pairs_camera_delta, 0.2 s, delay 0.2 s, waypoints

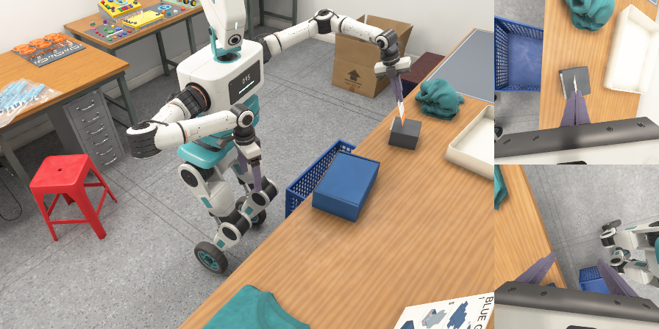R 13 49 1290, 12 77 63, -41 -55 73, 105. L 628 -272 1524, 39 78 49, 81 -4 -58, 0. Base. Camera 1058, -6 -74 -67

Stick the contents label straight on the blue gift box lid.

R: position x=+0 y=+0 z=+0 | L: position x=-13 y=+11 z=-14 grip=-1 | base forward=+0 left=+0 turn_left=+0.0
